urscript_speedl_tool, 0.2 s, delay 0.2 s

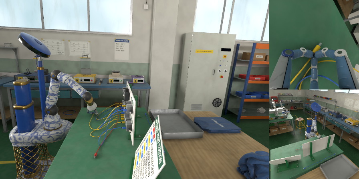R -361 626 1491, 11 83 55, 93 -28 22, 5, tips 0 -11 131, 9 5 130, -8 5 131. Base. Camera 647, 1 24 97, 100 -4 0

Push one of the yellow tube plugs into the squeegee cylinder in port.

speedl(in_tool([0.091, 0.191, -0.106, -0.49, -0.49, 0.94]), a=5)
rq_move(247)
set_thumb([0.000, 0.000, 0.000])
set_index([0.000, 0.000, 0.000])
set_middle([0.005, -0.004, 0.001])
set_base([0.000, 0.000, 0.00])
